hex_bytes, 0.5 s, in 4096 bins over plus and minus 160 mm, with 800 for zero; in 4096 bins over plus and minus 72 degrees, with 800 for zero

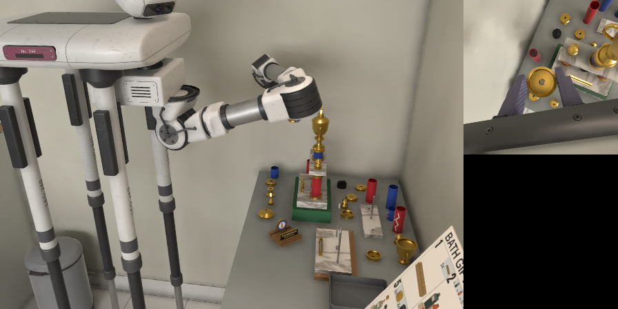R 205 555 1444, 49 85 22, 40 0 -92, 41. Base. Camera 856, -1 44 90, 100 3 0

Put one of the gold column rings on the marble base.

695B2B587843806794ADB800800800
